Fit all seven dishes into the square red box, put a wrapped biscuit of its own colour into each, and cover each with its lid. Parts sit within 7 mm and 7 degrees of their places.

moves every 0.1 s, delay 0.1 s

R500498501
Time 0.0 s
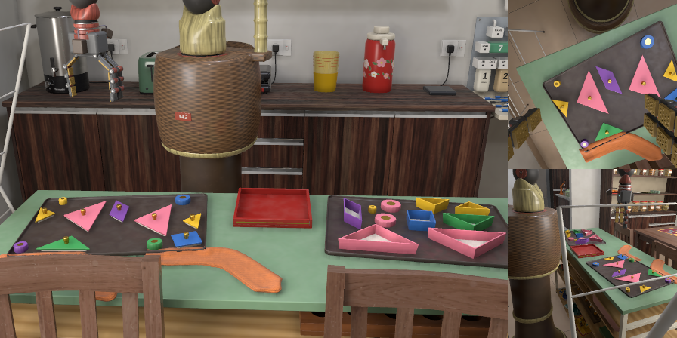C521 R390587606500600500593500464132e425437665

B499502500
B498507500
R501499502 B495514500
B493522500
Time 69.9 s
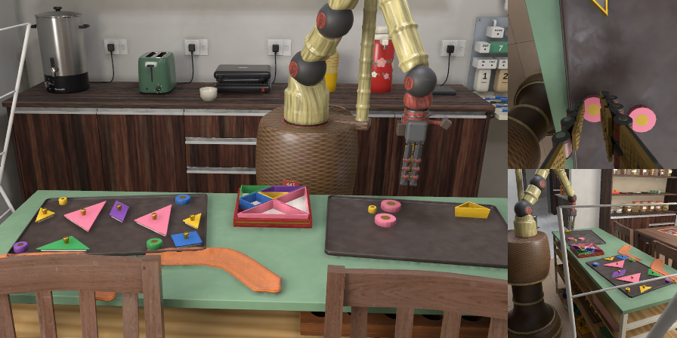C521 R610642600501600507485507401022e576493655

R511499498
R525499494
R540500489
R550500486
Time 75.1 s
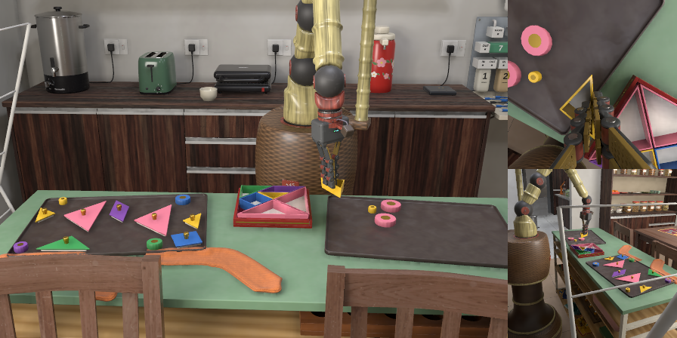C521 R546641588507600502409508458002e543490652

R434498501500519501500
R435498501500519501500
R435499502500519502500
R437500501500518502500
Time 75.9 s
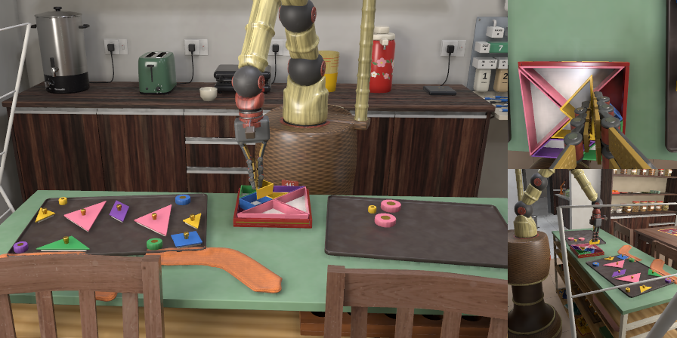C521 R497642589507600499400507502002e519493652

R471510501500502501500
R482511500
R491510500
hold
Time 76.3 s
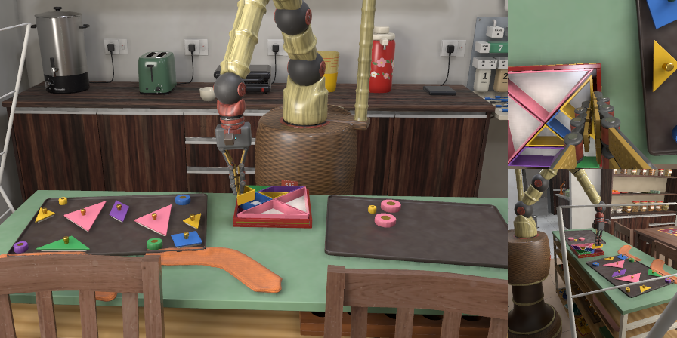C521 R488647589507600499400507504002e513497650

R500501501
hold
hold
hold
hold
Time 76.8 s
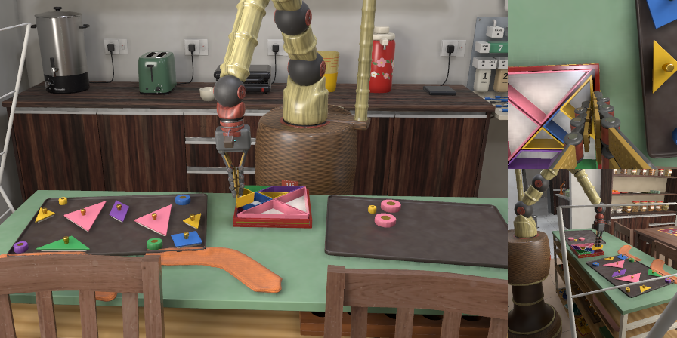C521 R488648589506600499400506504002e513497649

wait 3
R500504501
R500510501
R500513502
R500513501
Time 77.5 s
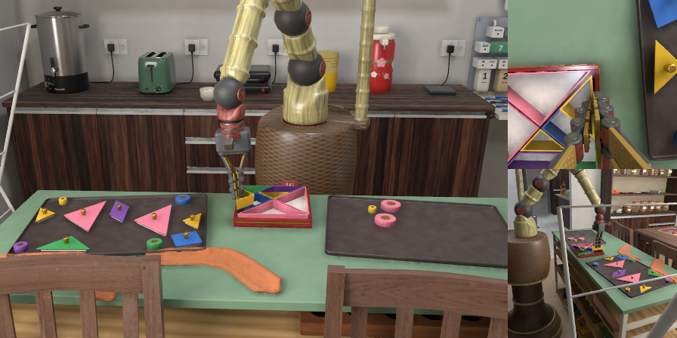C521 R488651589506600499400506504002e512499647

R500512501
R500512501500500500500
R500510501
R500508501500500500510
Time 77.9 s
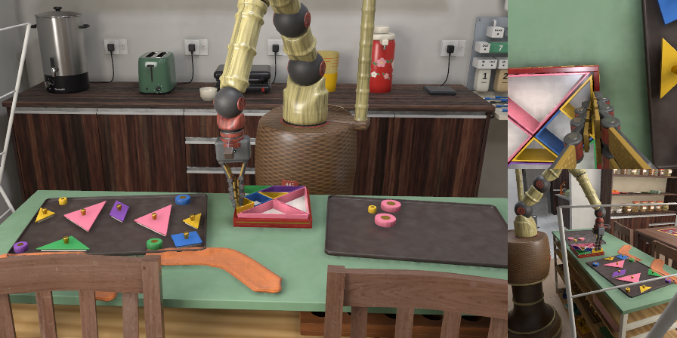C521 R488656589507600499400507504002e511503644

R500503501500500500507
hold
hold
hold
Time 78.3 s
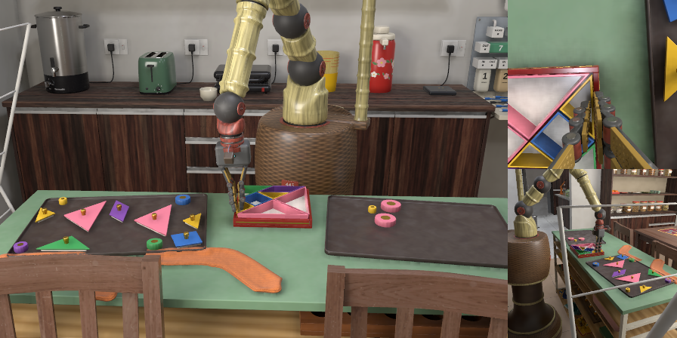C521 R488658589507600500400507504012e510503643

R500499501
hold
hold
hold
R501486501
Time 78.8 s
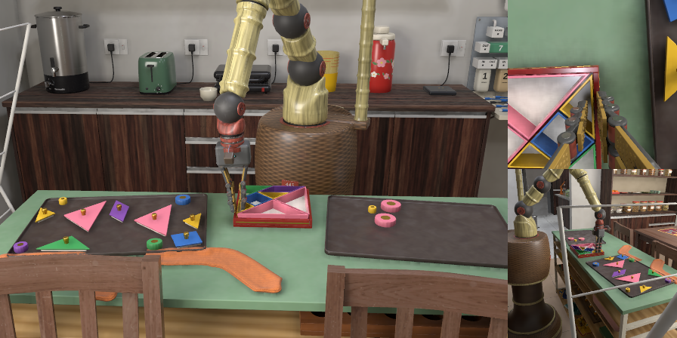C521 R488658589507600500400507504013e510503643

R504474502500500500540
R517465503499496500540
R534467506500491500540
R549474506500483501540
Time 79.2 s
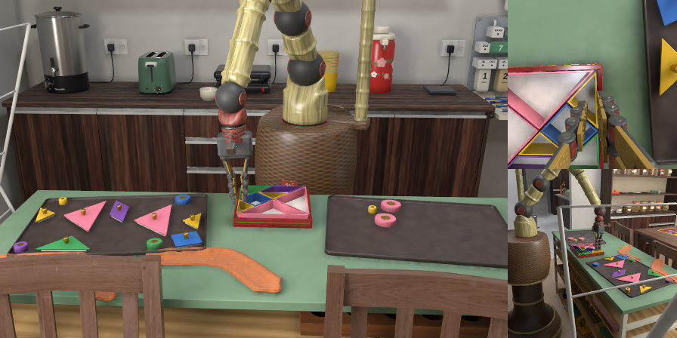C521 R493648589507600499400507501013e517495650

R557484507500475501540
R561492508500470500540
R561495508500468500540
R561498509500468500536
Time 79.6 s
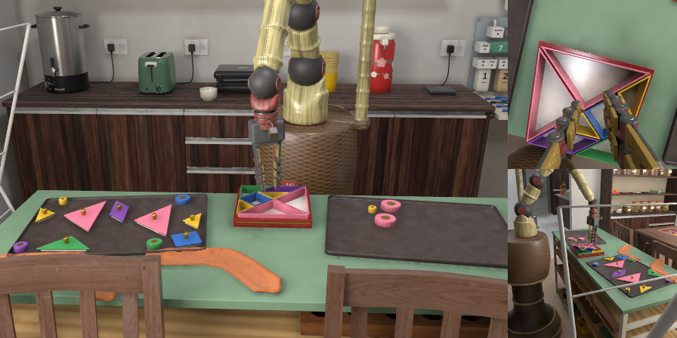C521 R517642592504600501406504465040e531490654

R561498509500468500500
R562499509500468500500
R562499509499468500500
R562499509499468499500
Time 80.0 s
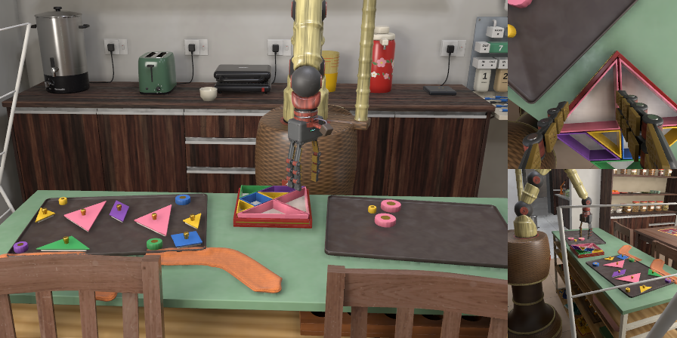C521 R542642595501600502431503427072e545488656

R561499509499469499500
R561499509499469499500
R561500509499468499500
R559500508500469499500
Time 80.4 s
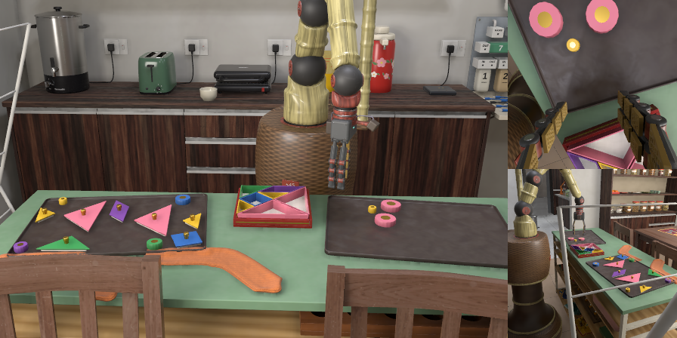C521 R568642599500600501470501405072e558488658

R556502507500472499500
R550503506499478498500
R542504506499484498500
R533506505500491499500
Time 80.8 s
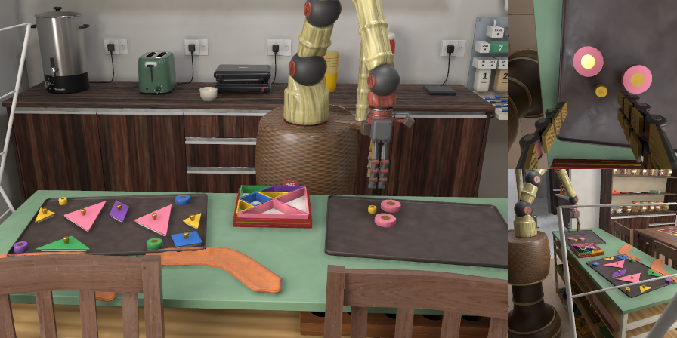C521 R588643601499600500504500400072e566489658

R527507504500495499500
R518509503
R509508502
R503504501
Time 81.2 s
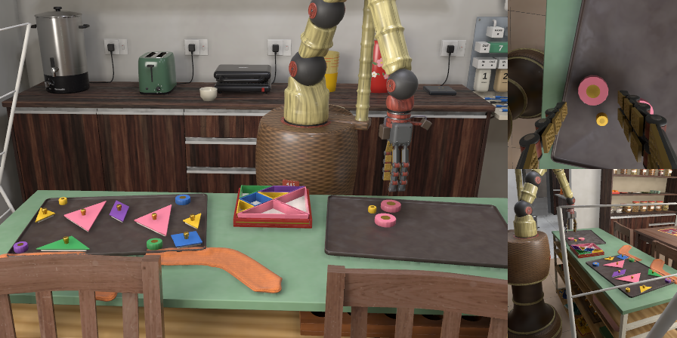C521 R600647603500600500513500401072e573492656

hold
hold
R499499502
hold
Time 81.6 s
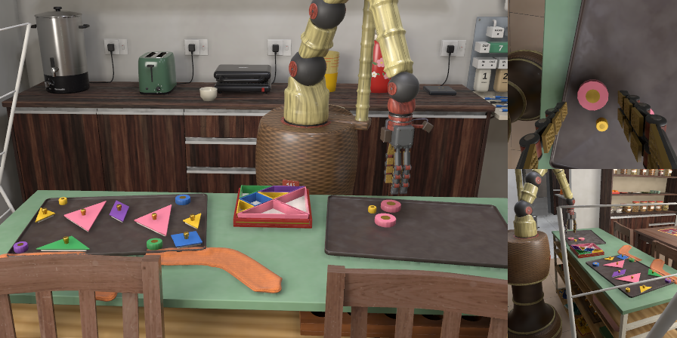C521 R601648603500600500513500401072e574492656

R499504501
R499512500
R499520500
R499523500
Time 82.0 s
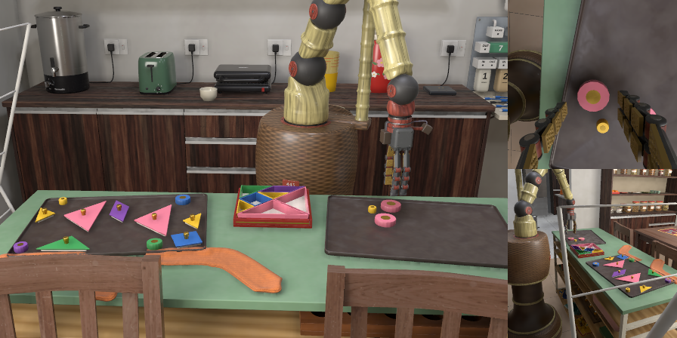C521 R601652603500600500513500401072e575495652

R499520501
R499515502
R499509502499500500482
R499504502
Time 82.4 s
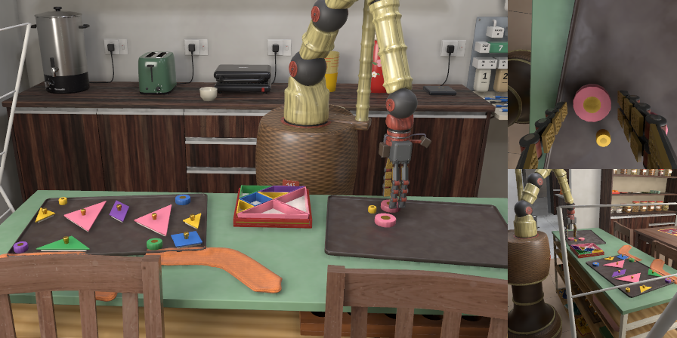C521 R601660602500600500513500401072e577500648

R500500501
hold
hold
hold
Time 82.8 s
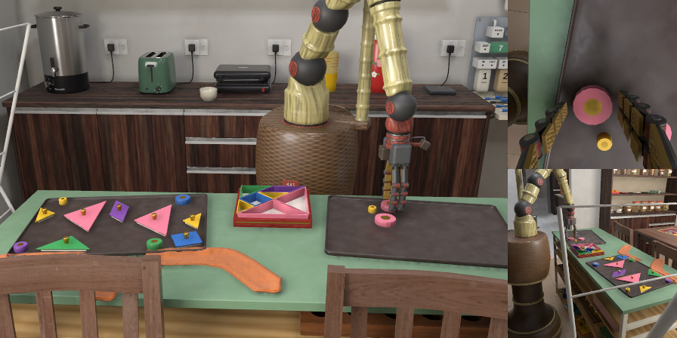C521 R601661603500600500513500401071e578500647

hold
hold
hold
R499486501
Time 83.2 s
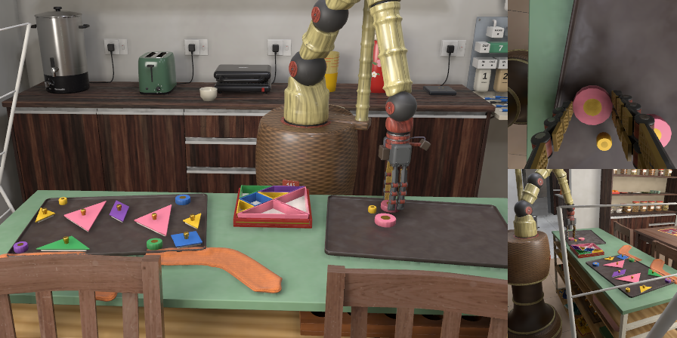C521 R601661603500600500513500401055e578500647

R497473501
R487464500
R474464501
R457471500
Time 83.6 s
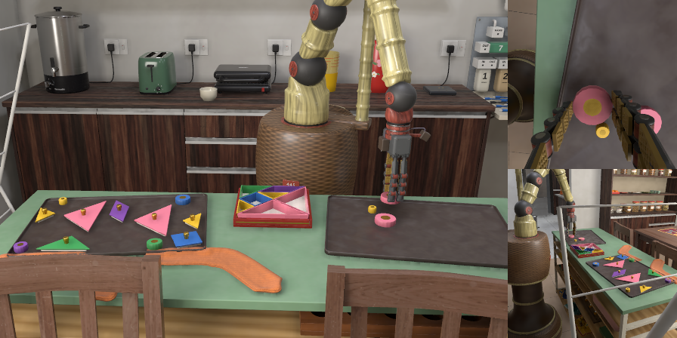C521 R597651602500600499513499401055e571492655

R445481499501500500500
R438490499
R437494499
R436497500
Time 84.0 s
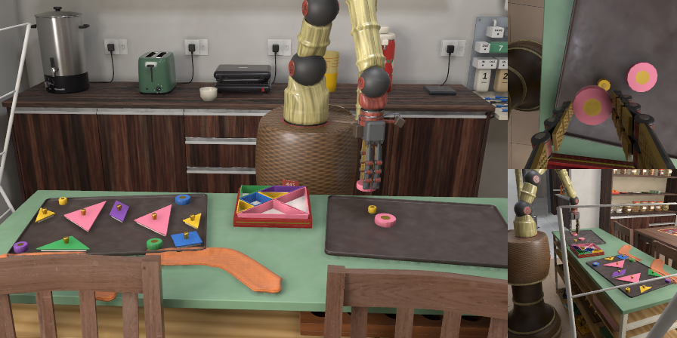C521 R575644601501600500513500401055e557488658

R437499500
R439500500
R442501499
R448503500
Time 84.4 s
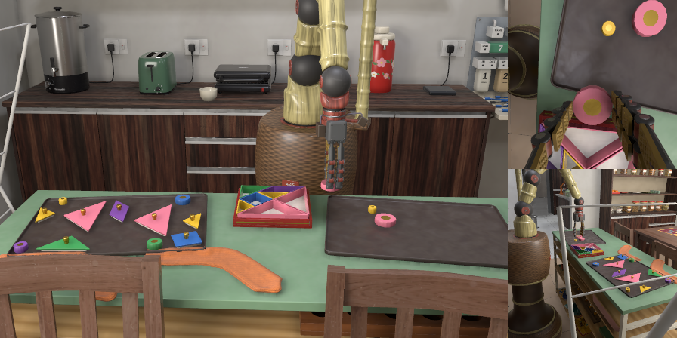C521 R549644601501600500513500401055e545487658

R455505500e479504488
R464507501
R472508500
R482510501
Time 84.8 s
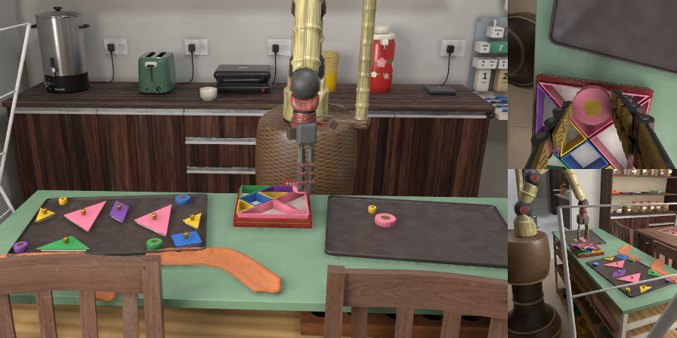C521 R532646600501600500513500401055e537489655

R490509500
R496505501
hold
hold
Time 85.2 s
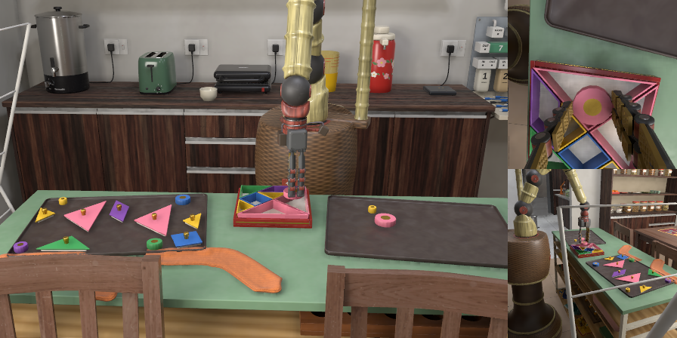C521 R528650600500600500513500401055e536491653

hold
hold
R500504501
R501510501499499500500
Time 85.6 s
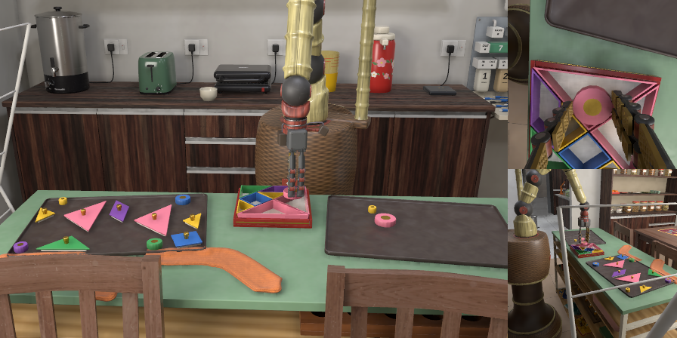C521 R528650600500600500513500401055e536491652

R501512502
R500510502500500500508
R499505501
hold
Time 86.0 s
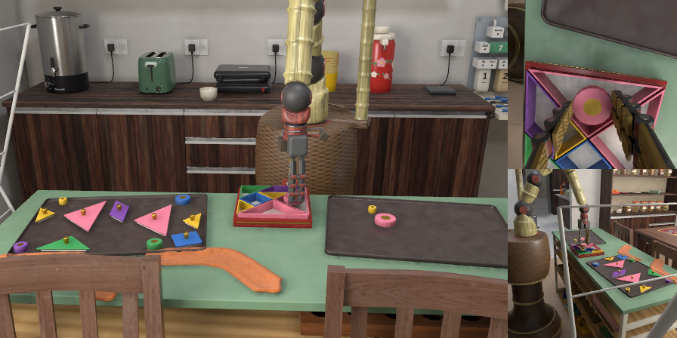C521 R529655600500600500513500401055e535494649

hold
hold
hold
hold
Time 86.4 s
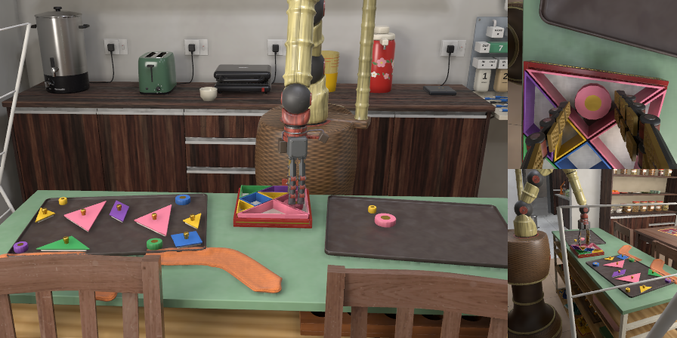C521 R528655600500600500513500401063e535493649

hold
R501486501
R504475500500500500509
R518470494
R535475490
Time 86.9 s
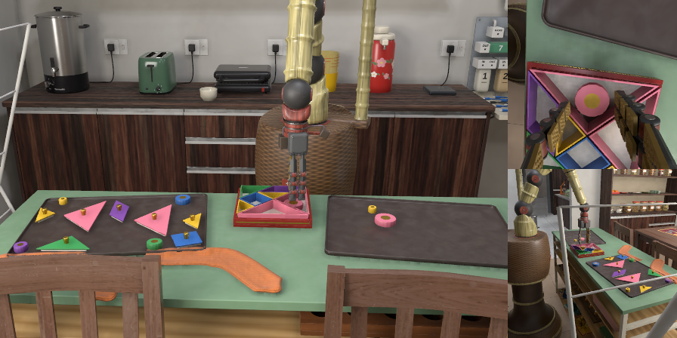C521 R530649600500600500513500401063e538489654

R550482483
R557489480
R560494479500500499500
R560497480
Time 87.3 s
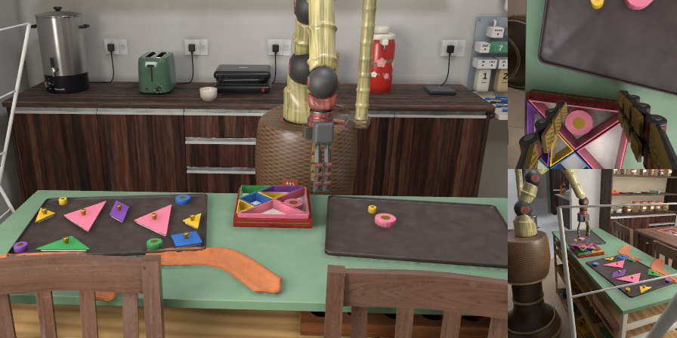C521 R551643592499600500513500401072e550489654

R559499481
R557501482
R551503484
R544504486
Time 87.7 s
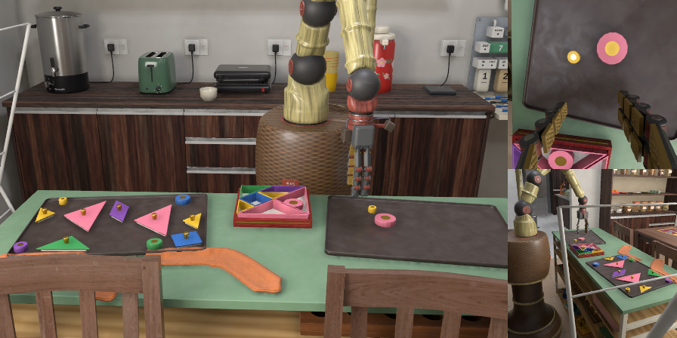C521 R576643584499600500513500401072e561494649

R534506488
R526508491
R517509495
R510508498
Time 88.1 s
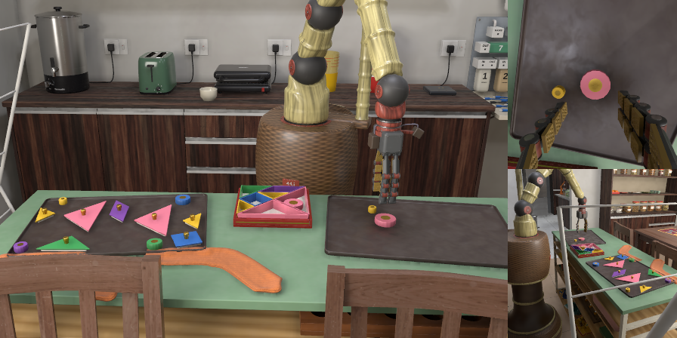C521 R588646580499600500513501401072e567497645

R503505500
hold
hold
hold
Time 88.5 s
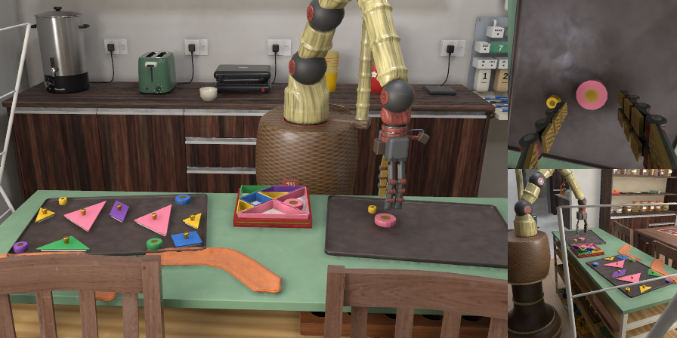C521 R591648579500600500513500401072e568499643

hold
R500507502
R500517503
R500523503
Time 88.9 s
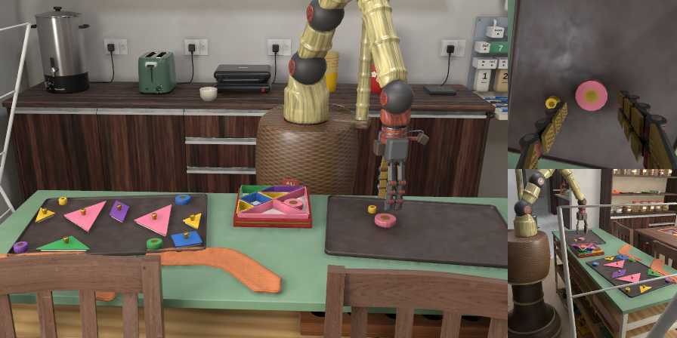C521 R591652579500600500513500401072e569501642

R500522501
R500517501
R500512502499500500482
R499506502
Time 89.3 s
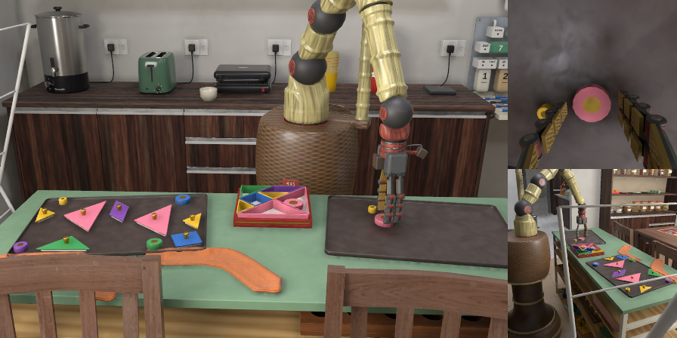C521 R591660579500600500513500401072e571506637

R499502502
hold
hold
hold
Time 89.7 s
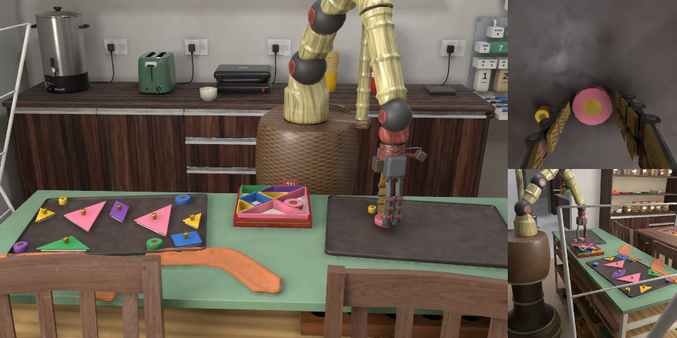C521 R591661579500600500513500401056e571506637

hold
hold
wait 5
R499484501
R497471502
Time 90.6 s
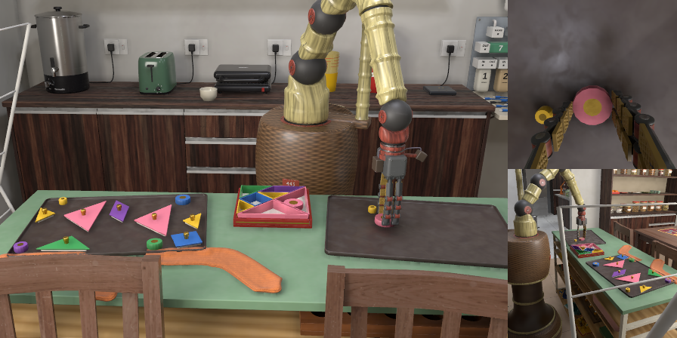C521 R591660579500600500513500401055e571505638

R485461502
R469463505
R452471504
R440482506
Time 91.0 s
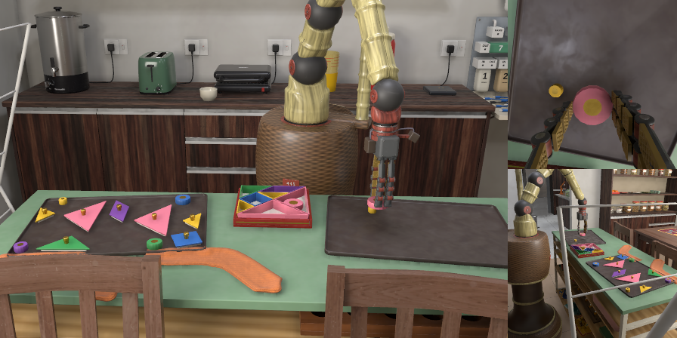C521 R580646580500600499513499401055e562496646

R435491507501500500500
R434495507
R434498507
R434499507
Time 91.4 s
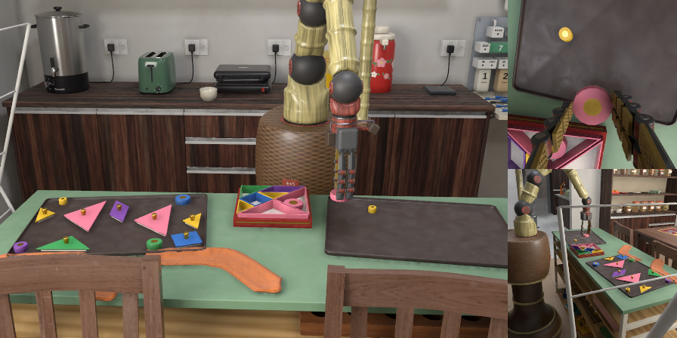C521 R553643583501600500513500401055e548493649

R435499506
R437500506
R444503506
R451505506
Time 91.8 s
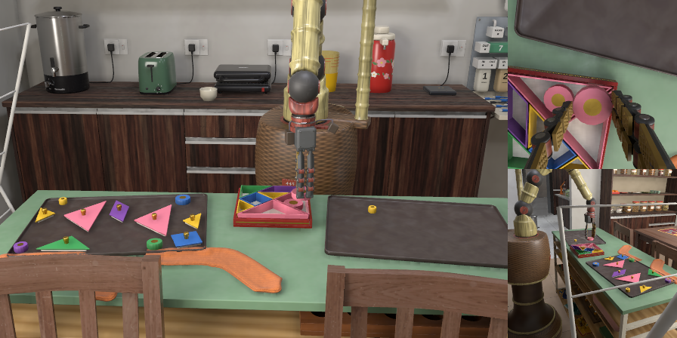C521 R530644584501600500513500401055e538493650

R461507505
R469508504
R480510502
R489509501
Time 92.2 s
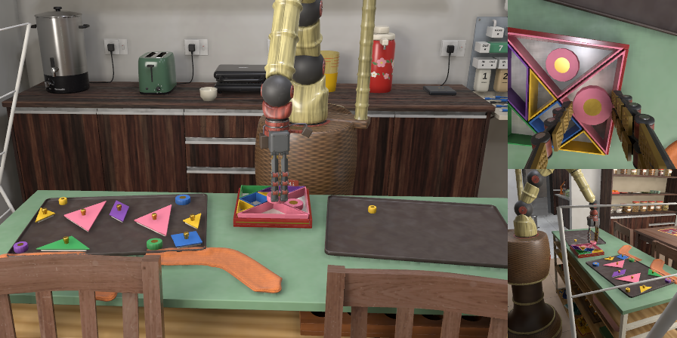C521 R514648586501600500513500401055e529495648

R495505502
R498501502
hold
hold
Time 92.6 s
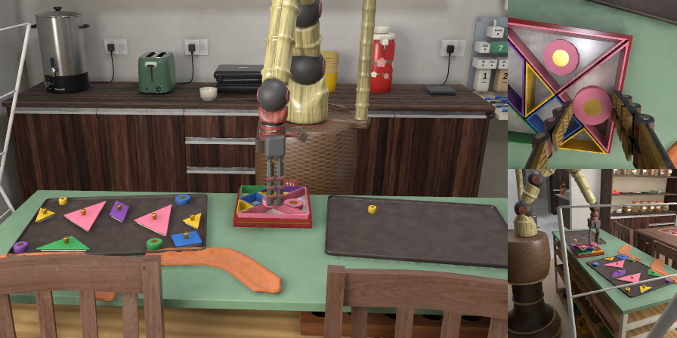C521 R513650586500600500513500401055e528496647

hold
R500504500
R500510500
R500513501
R500510501499500500508
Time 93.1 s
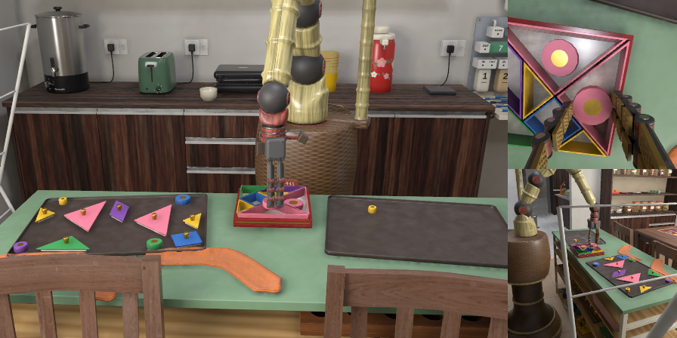C521 R513653586500600500513500401055e528499644

R500505501
hold
R499498501500500500500
hold
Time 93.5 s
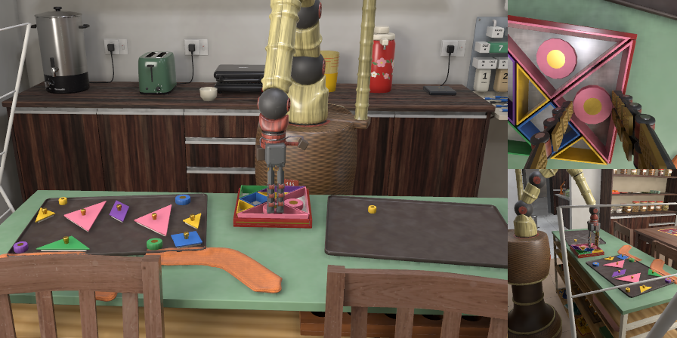C521 R513655586500600500513500401062e527499644

hold
hold
hold
R501487502
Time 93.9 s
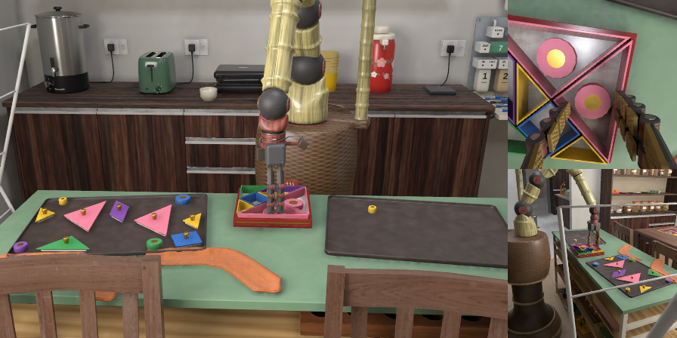C521 R513655585500600500513500401063e527499643

R504476502500500500475
R517470504
R532475507
R547482508
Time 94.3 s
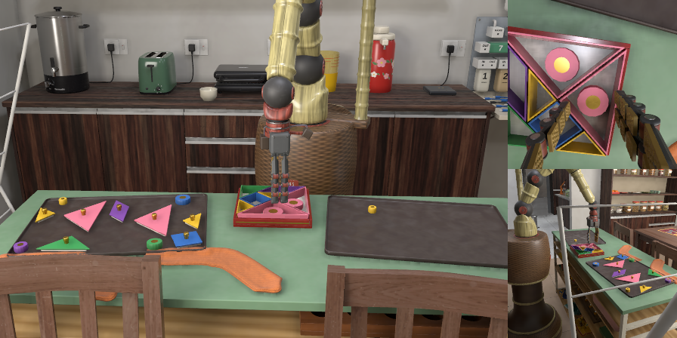C521 R520645587500600499513500401060e533493650

R556488509
R560493510
R560496510
R560498510
